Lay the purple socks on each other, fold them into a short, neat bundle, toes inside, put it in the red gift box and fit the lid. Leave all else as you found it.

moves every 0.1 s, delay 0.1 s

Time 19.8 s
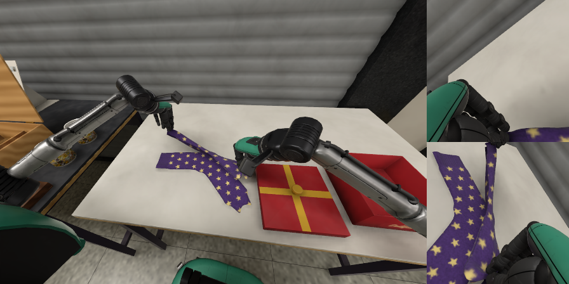C545 R519593312500600500445500583000t514540625i521551626m504550625r488547622l472549609e602574251 L453588357500600501496501400000t514460625i521448626m504450625r488453622l472451609e391561276 E515537

R488522480 L484529472
R490520481 L485527474m500509495
R491519483 L487524477
R492516486 L489521481i498520491
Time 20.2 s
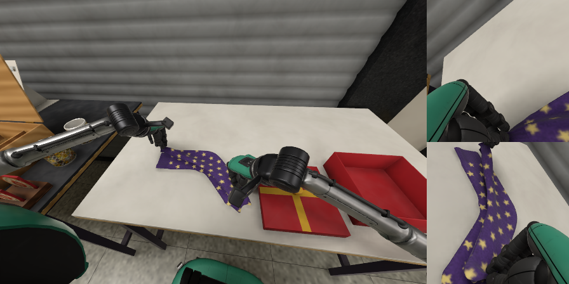C545 R514603304500600500445500583000t514540625i521551626m504549625r488547622l472549609e601579246 L447600345499600500497500400000t514460625i521448626m504450625r488453622l472451609e381547265 E515537

R493513488 L491518484t505467484
R495510491 L493513488
R497507494 L495509491
L497504495m503509496
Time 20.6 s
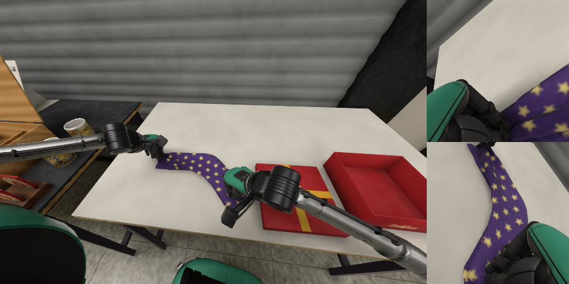C545 R511609298500600500445500583000t514540625i521551626m504549625r488547622l472549609e600582243 L443608338500600500497500400000t514458624i523448626m502450625r488453622l472451609e378533262 E515537

Lt505469484
R500501499
hold
Lm500512494
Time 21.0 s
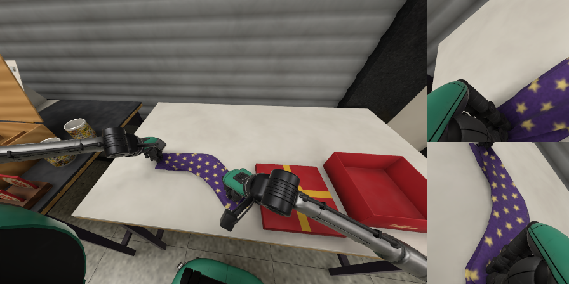C545 R511609298500600500445500583000t514540625i521551626m504549625r488547622l472549609e600583243 L442609336500600500497500400000t514457624i523448626m505448626r488453622l472451609e379530262 E515537

hold
Rt504529486i499484493m501495497r499503500l499503501 Lt504474487i496516493m501508495r500498500l500498501
R500500500t502507495i500502499m500510500r499514502l497513502 L500499501t503494496i498500498m502495498r499489501l498490502
R500498500t501482500i502523501m500526501r498529501l498526501 L500498501t501518501i499483500m501480501r499474502l499479501
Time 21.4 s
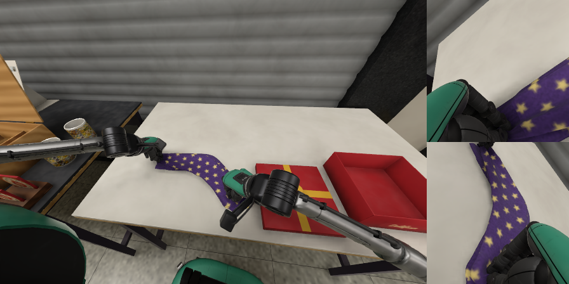C545 R511609298500600500445500583000t513540625i518552626m504550625r487548622l472551610e600583243 L442609336500600500497500400000t514456624i524448626m502449626r488452622l472449610e379530262 E515537

R500496500t502473500i503526500m500530500r499529500l501527500 L500496500t501525501i499477499m501479500r499476501l500477500
R500492501t501470501i501523500r501518499 L499491500t501529501i498478499m501484500r501486499l501485499
R502485503t500484500i500513499r502509498l502509499 L497482500t500514500i498488499m501491499r501493498l502493499
R503480505m500503500l501506498e502491509 L495476500i499497500l501495499e502472494
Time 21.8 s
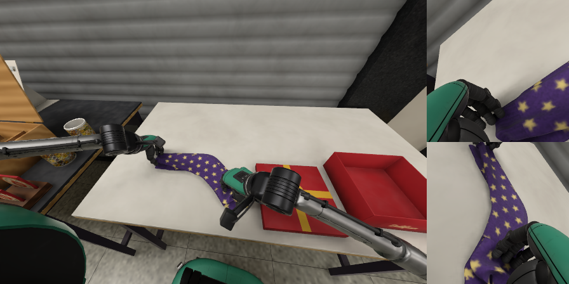C545 R511607298500600500445500583050t515514625i521578626m504580625r487578623l471579611e600582243 L442606337500600500497500400041t515482624i521425625m504427625r487427623l471426610e379528262 E515537

R503478505t500499500r501503499 L495475500t500499500
R502481504t500501500 L495478501
R501485503 L496484500r500499500
R501490502 L498490500
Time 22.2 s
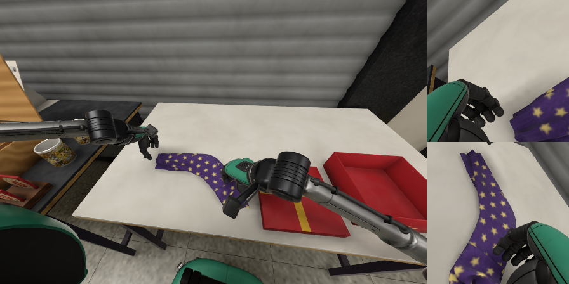C545 R512599300500600500445500583055t515512625i521582626m504582625r488582621l472584609e600579247 L440597337500600500497500400044t515483624i521424625m504424625r487424622l472422610e380517260 E515537

L499495500
hold
hold
hold
R499506499
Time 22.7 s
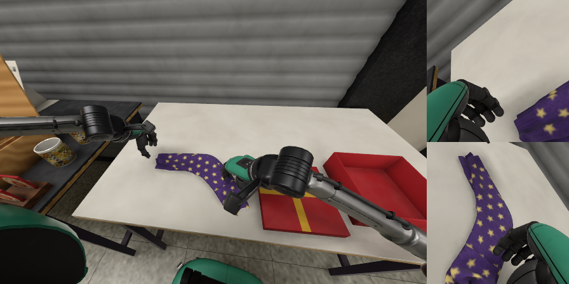C545 R512597300500600500445500583054t515512625i521582626m504582625r488582621l472584609e600578248 L439595337500600500497499400044t515483624i521424625m504424625r487423622l472422610e380514258 E515537

R498517496
R499523495500499500500
R499523496
R500520498
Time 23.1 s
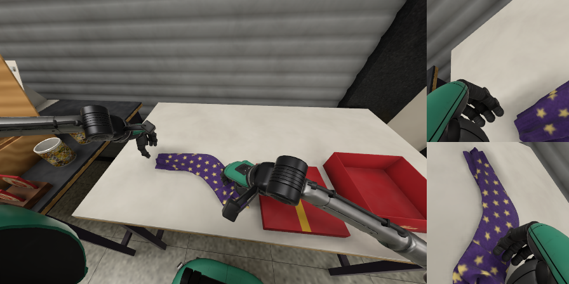C545 R512603299500600500444500583054t515512625i521582626m504582625r488582621l472584609e601580246 L439595337500600499497499400044t515483624i521424625m504424625r487423622l472422610e380514258 E515537

R500516499
R500510500
R500506500
R500504499
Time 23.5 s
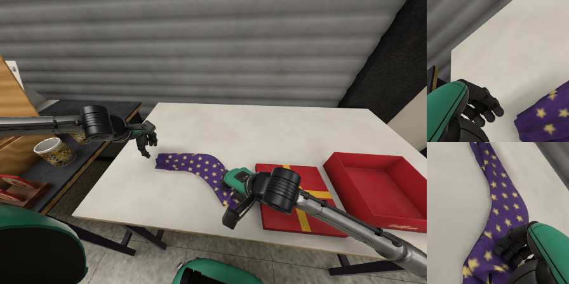C545 R511610299500600500444500583054t515512625i521582626m504582625r488582621l472584609e601582243 L439595337500600500497499400044t515483624i521424625m504424625r487423622l472422610e380514258 E515537

R500504499
hold
Rm501500501
hold
Ri500499500
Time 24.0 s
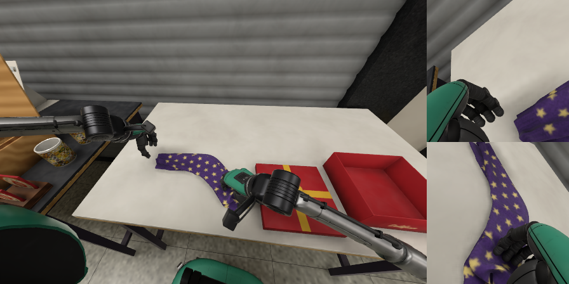C545 R511610299499600501444499583054t515512625i521581625m504581625r488582621l472584609e601582242 L439595337500600500497500400044t515483624i521424625m504424625r487423622l472422610e380514259 E515537

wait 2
R500503500t500505500i500495500m500495501r500495500l500494500 L500499500500504500500
R499503502m500495500 L499499501500508500500
R498503502t500505500i500495500m500495500r500495500l500494500 L497498501501510499500
R498503502t500504500i500495500m500495500r500495500l500494500 L497497501500512499500
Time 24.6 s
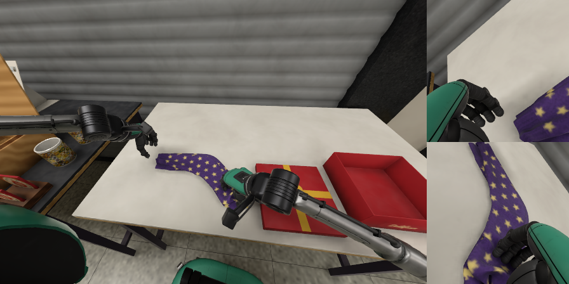C545 R511610300499600501444499583046t515516625i521577625m504577625r488578621l472579609e601582242 L439594337500600500490500401044t515483624i521424625m504424625r487423622l472422610e381513258 E515537

R499503502t500504500i500495500m500496500l500494500 L497496501500515500500
R499503502t500504500i500495500m500496501r500496500l501494500 L496497501500516500500
R498503502t500505500i500495500m500496501r500496500l501494500 L495497501500516500500
R498503502t500505500i500495500m500496500r500496500l500495500 L496496501500516500500
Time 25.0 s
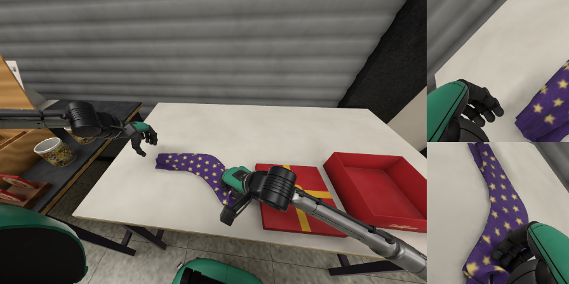C545 R510610301499600501444499583036t515520625i521572625m504572625r488573621l472572609e600583244 L437593337500600500468500405044t515483624i521424625m504424625r487423622l472422610e383506256 E515537

R498504502t500505500i500495500m500495500r500496500l500495500 L496496502500517500500
R499503502t500505500i500495500m500496500r500496500l500495500 L496496502500517499500
R499503502t500505499i500496500m500496500r500496500l500495500 L496496502500516499500
R498503502t500506499i500496500m500496500r500496500l500496500 L496497501500517500500
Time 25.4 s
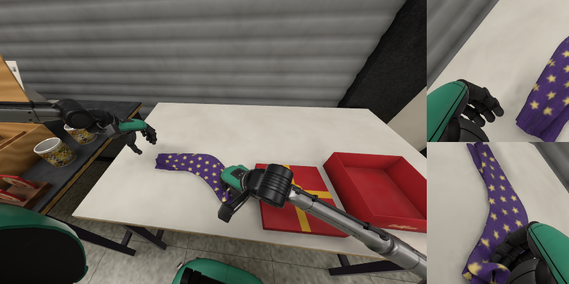C545 R509610302499600501444499583025t515526625i521566625m504566625r488567621l472565609e598583245 L435591338500600500446500416044t515483624i521424625m504424625r487423622l472422610e383504255 E515537

R498503502t500505500i500496500m500496501r500496500l500496500 L496497501500517500500
R498503503i500496500m500497501r499496500l500496500 L497497501500517500500
R498503503t500503500i500496500m500496500r499496500l500496500 L497497501500517500500
R499503502t499505500i500497501m500496501r500496500l500496500 L497497501500517500500
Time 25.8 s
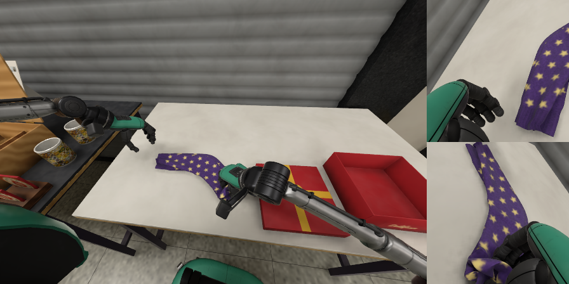C545 R508610303500600500444499583014t516531625i521560625m504560625r487562621l472560609e597583246 L434590338500600500427500432044t515483624i521424625m504424625r487423622l472422610e379513253 E515537

R499503501t499505500i500497501m500497501r500496500l500496500 L497497501500517500500
R499502501t500505500i501497501m500497501r500496500l500495500 L496497501500517500500
R498496503499498500500t500506499i501495500m500496500r500496500l500495500 L496497501499517500500
R497487506499496500500t500507499i500495500m500495500r500495500l501495500 L496497501499516500500
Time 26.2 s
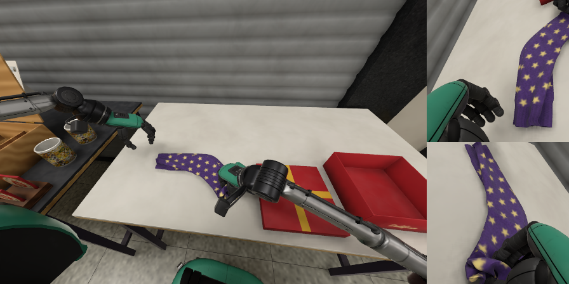C545 R508610304500600500444500583006t515534625i521556626m504556625r487557621l472554609e597583247 L432589339501600500412501453044t515483624i521424625m504424625r487423622l472422610e378521255 E515537

R494476509499494500500t500507499i500494499m500495500r500495500l501495500 L496497502500515500500
R492469512500493499500t500505500i500493499m500494500r500495500 L497497501500515500500
R488469518500490499500t500503499i500493498m500494499r500495500 L497497501500513500500
R485472525499488500500t501516495i499491497m500495498r500495500 L497497501500511500500
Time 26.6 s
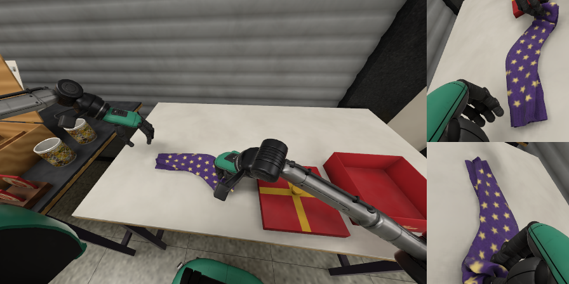C545 R505600308501600500436501577003t515535626i522553626m504551627r487551621l473549609e594580253 L431587339501600500403501474044t515483624i521424625m504424625r487423622l472422610e378527259 E515537

R482475529500487500500t502529489i498485494m501493496 L498498501500509500500
R480478530500486500500t504538482i497480491m501491494 L499499500500508500500
R475488527500485501500t503537483 L499499500500506500500
R470499524500485501500 L499499500499504500500
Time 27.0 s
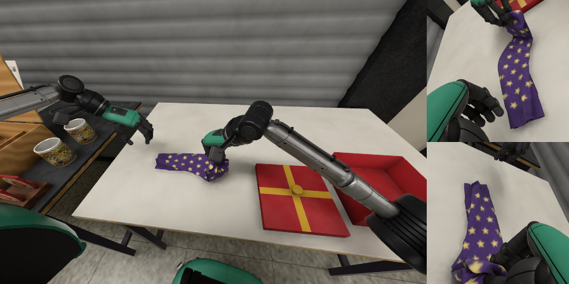C545 R496590320501600499421502561000t516537625i523553626m503550626r487547621l473548609e585573265 L430587339501600500401501487044t515483624i521424625m504424625r487423622l472422610e378532261 E515537

R467508520501485500500
R467514517501485500500t503536483
R472521513501487500500
R479527509501490500500
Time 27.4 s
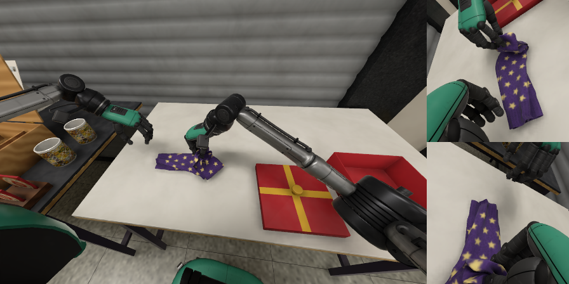C545 R482593328501600499409502542000t516538625i522554627m502550625r487547621l473548609e572570273 L430586339501600500401501490044t515483624i521424625m504424625r487423622l472422610e379534262 E515537

R486527505501493501500
R490524503501495501500i497478490
R493518502501496500500
R496513501500497500500
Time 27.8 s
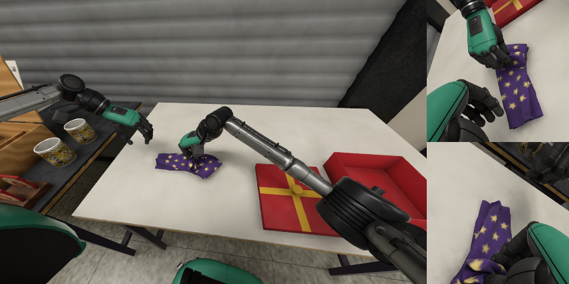C545 R475604330501600499405501532000t516538625i522554627m503550625r487547621l473548609e564571274 L430586339501600500401501490044t515483624i521424625m504424625r487423622l472422610e378534262 E515537

R497507500
hold
hold
hold
hold
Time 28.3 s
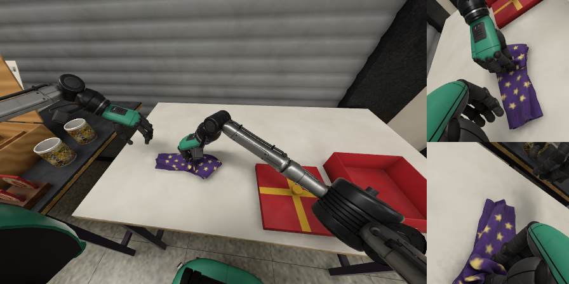C545 R474607331501600499405501530000t516538625i522554627m503550625r487547621l473548609e562572273 L430586339501600499401501490044t515483624i521424625m504424625r487423622l472422610e378534262 E515537

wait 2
R500499500i497478491l500501500
R500498500t501524490i498487495m502498498r500506501l498506501
R500496500t499502497i499503498m500511500r500513501l498513501
R501494500t499487499i499515500m500522502r499521501l499520501
R502489499t499484499i500517499m501519500r501515500l501516500 L506500499501503501500
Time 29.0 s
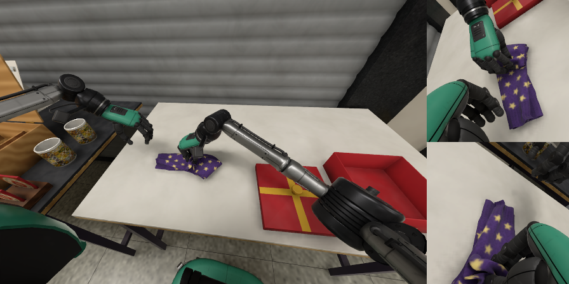C545 R474605331501600499405501530004t516537624i521556627m503556625r487556622l471558610e562572274 L430586339501600499401501490044t515483624i521424625m504424625r487423622l472422610e378534262 E515537

R504482499t499484500i500516499r501507499 L514501497501505501500
R506473499t500494500i500506499m501503499r501505499l501506499 L522502495500508501500
R510468498e511487505 L528503495500510501500
R523473494500499501500i500499500 L534504494501512502500
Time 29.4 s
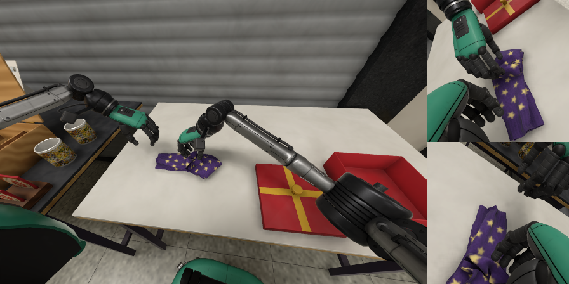C545 R477597330501600500405501530035t515522624i521572625m504571625r488569622l472572610e564570275 L437587338499600500400499499044t515483624i521424625m504424625r487423622l472422610e379538265 E515537

R537481491501499502500 L538504493501513502500
R546489488500499503500 L539504492501514502500
R548491488500499503500 L539504492501514502500
R548493488500499503500 L538505492501513502500
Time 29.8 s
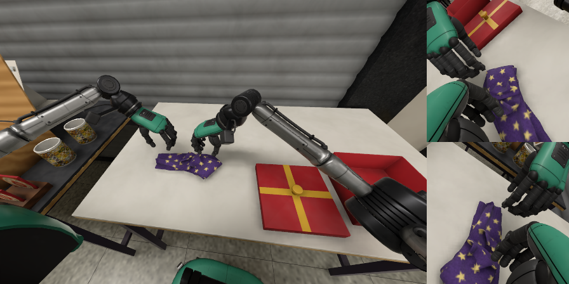C545 R493589326497600501404497529034t515522624i521571625m504571625r488571622l472573609e577569272 L452589335496600502402496519044t515483624i521424625m504424625r487423622l472422610e385549273 E515537

R548493488500498503500 L538505492500513502500
R548493488500498503500 L538504492500514502500
R548493488500499502500 L538504493501514502500
R547494488500499502500 L536504493501513502500
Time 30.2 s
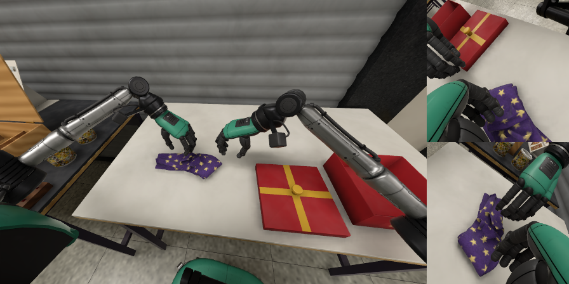C545 R513586322493600502404492527034t515522624i521571625m504571625r488571622l472573609e593571262 L469591333493600504408492538044t515483624i521424625m504424625r487423622l472422610e395558283 E515537

R545494489500499503500 L534504493501512502500
R540494491500499502500 L530503494501511501500
R535495492500499502500 L527503494501510501500
R528496493 L522503495500508501500
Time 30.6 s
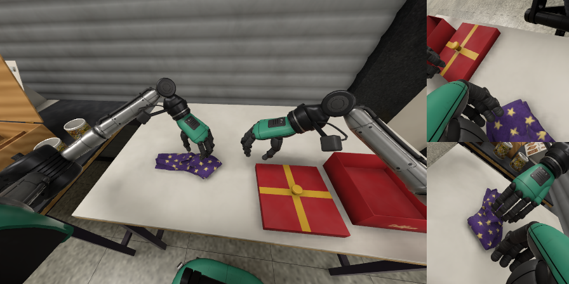C545 R531583318489599504404489525034t515522624i521571625m504571625r488571622l472573609e604571251 L483593330491599507416489554044t515483624i521424625m504424625r487423622l472422610e406564291 E515537

R523497494500499501500 L518502496500506501500
R518497496 L513502497500505501500
R513498497 L510501498501504500500
L505500499
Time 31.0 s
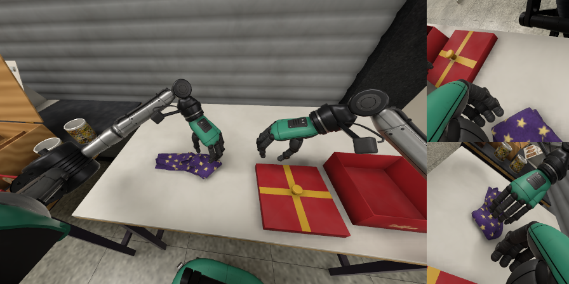C545 R541582316487599504404487524034t515522624i521571625m504571625r488571622l472573609e609570245 L490594329490599508422488561044t515483624i521424625m504424625r487423622l472422610e414565295 E515537

R501500499500500500500 L501500500500500500500
hold
hold
L501501499
L502511495500503500500
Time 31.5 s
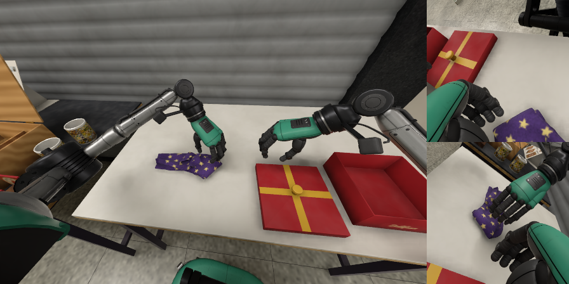C545 R541582316487599504404487524034t515522624i521571625m504571625r488571622l472573609e610569244 L491594329490599508422488561044t515483624i521424625m504424625r487423622l472422610e415566296 E515537

R500499500 L503522492500506500500
L503526494500505500500
L502524497500503500500
L500520498
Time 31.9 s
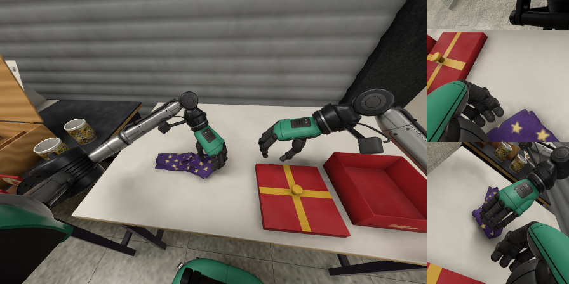C545 R541582316487599504404487524034t515522624i521571625m504571625r488571622l472573609e610569244 L492603327491599508426488566044t515483624i521424625m504424625r487423622l472422610e415568294 E515537

L500514499
L500509500
L500504500
L499503500
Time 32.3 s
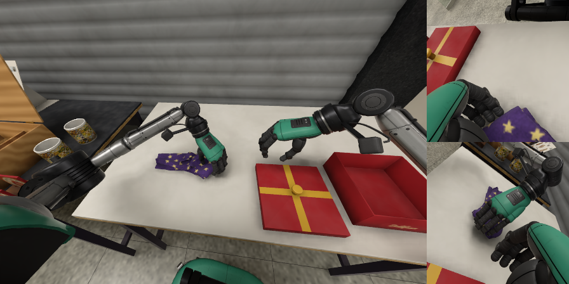C545 R541582316487599504404487524034t515522624i521571625m504571625r488571622l472573609e610569244 L492609327491599508427488567044t515482624i521424625m504424625r487423622l472422610e416571293 E515537

L499503500
L499503500
L500502500
L500502500
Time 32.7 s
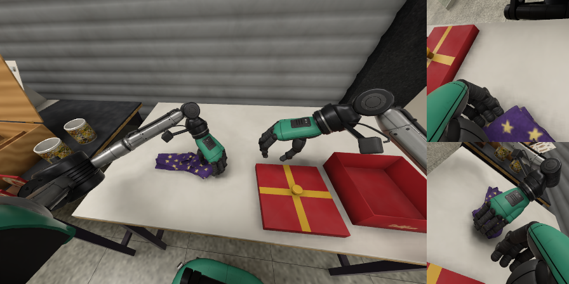C545 R541582316487599504404487524034t515522624i521571625m504571625r488571622l472573609e610569244 L492610327491599509427487567043t515482624i521424625m504424625r487423622l472422610e415571293 E515537

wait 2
L498501501t500498500i500503500m500503500r500503500l500502500
L497501502t500495500i500505500m500505500r500505500l500504500
L497501503i500505500r500505500
L497501503t500496500i500505500m500505500r500505500l500504500
